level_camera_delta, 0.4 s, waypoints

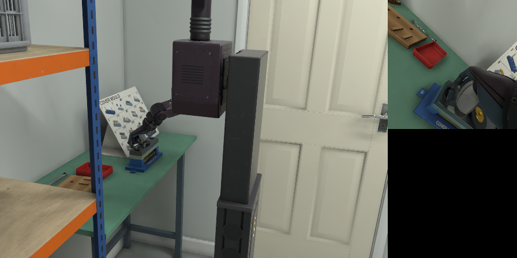R -229 570 1514, 0 100 -1, -96 0 28, 2, tips 15 29 89, 15 49 92, 6 38 53, -9 35 48, -18 34 43. Base. Camera 663, 1 30 96, 100 -4 0

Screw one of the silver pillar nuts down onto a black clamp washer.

R502500501501522500502t500498500i500502500m500500500r500500500l500500500 B500500500
